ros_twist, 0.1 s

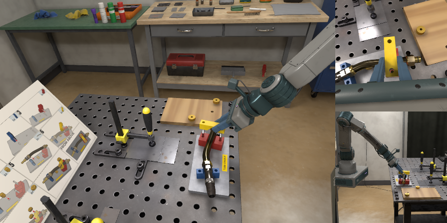R 534 -62 111, 67 5 -74, 7 -100 0, 24. Base. Camera 391 491 626, 40 -67 -62, -89 -46 -8

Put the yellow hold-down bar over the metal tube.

twist: {linear: {x: 0.000, y: 0.000, z: -0.007}, angular: {x: -0.04, y: -0.03, z: 0.02}}
gripper: {position: 0.000}
cmd_vel: {linear: {x: 0.000, y: 0.000}, angular: {z: 0.00}}
